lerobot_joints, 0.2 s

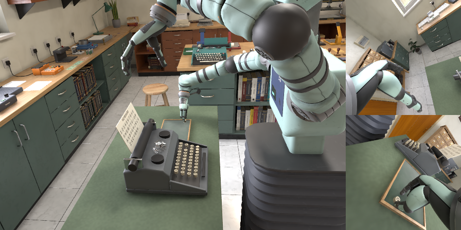R joints 39 64 -51 55 146 -83 -77, 450 -441 32, 0 0 -100, 16 99 0, 11, tips 13 23 104, 13 56 106, 6 37 63. L joints 138 72 -99 97 134 -115 115, 469 239 545, 0 0 -100, -87 -50 0, 81, tips 13 10 103, 18 -89 104, 3 -90 105. Torso joints 321. Base. Camera 306 888 746, 14 -88 -46, -99 -12 -7
{"right_j1.pos": 38.6, "right_j2.pos": 64.2, "right_j3.pos": -50.5, "right_j4.pos": 54.8, "right_j5.pos": 146.4, "right_j6.pos": -83.1, "right_j7.pos": -77.5, "right_grip.pos": 14, "right_thumb_x.pos": 12.6, "right_thumb_y.pos": 23.0, "right_thumb_z.pos": 104.3, "right_index_x.pos": 12.9, "right_index_y.pos": 56.3, "right_index_z.pos": 105.6, "right_middle_x.pos": 5.7, "right_middle_y.pos": 37.0, "right_middle_z.pos": 62.7, "left_j1.pos": 137.9, "left_j2.pos": 71.8, "left_j3.pos": -98.9, "left_j4.pos": 97.4, "left_j5.pos": 133.6, "left_j6.pos": -114.8, "left_j7.pos": 115.0, "left_grip.pos": 100, "left_thumb_x.pos": 12.7, "left_thumb_y.pos": 10.3, "left_thumb_z.pos": 103.3, "left_index_x.pos": 17.8, "left_index_y.pos": -89.0, "left_index_z.pos": 104.3, "left_middle_x.pos": 3.4, "left_middle_y.pos": -89.5, "left_middle_z.pos": 105.3, "t1.pos": 321.3, "forward.pos": 0.0, "left.pos": 0.0, "turn_left.pos": 0.0}

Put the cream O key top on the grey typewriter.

{"right_j1.pos": 38.5, "right_j2.pos": 63.4, "right_j3.pos": -50.5, "right_j4.pos": 54.0, "right_j5.pos": 145.9, "right_j6.pos": -82.7, "right_j7.pos": -78.0, "right_grip.pos": 14, "right_thumb_x.pos": 12.4, "right_thumb_y.pos": 22.8, "right_thumb_z.pos": 104.3, "right_index_x.pos": 13.0, "right_index_y.pos": 56.4, "right_index_z.pos": 105.6, "right_middle_x.pos": 5.6, "right_middle_y.pos": 37.1, "right_middle_z.pos": 62.8, "left_j1.pos": 138.0, "left_j2.pos": 71.8, "left_j3.pos": -98.9, "left_j4.pos": 97.4, "left_j5.pos": 133.6, "left_j6.pos": -114.8, "left_j7.pos": 115.0, "left_grip.pos": 100, "left_thumb_x.pos": 12.7, "left_thumb_y.pos": 10.3, "left_thumb_z.pos": 103.3, "left_index_x.pos": 17.8, "left_index_y.pos": -89.0, "left_index_z.pos": 104.3, "left_middle_x.pos": 3.4, "left_middle_y.pos": -89.5, "left_middle_z.pos": 105.3, "t1.pos": 321.3, "forward.pos": 0.1, "left.pos": 0.1, "turn_left.pos": 0.0}
